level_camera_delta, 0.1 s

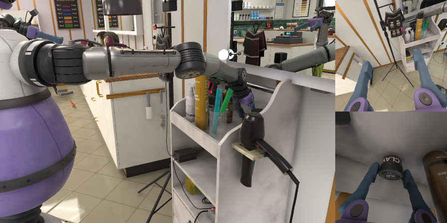R 344 390 1088, 37 89 25, -57 0 82, 57. L -470 49 1172, 89 35 30, 33 -1 -95, 100. Camera 1246, -1 31 95, 100 3 0

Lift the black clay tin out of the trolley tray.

R486488495500482501490 L500500500
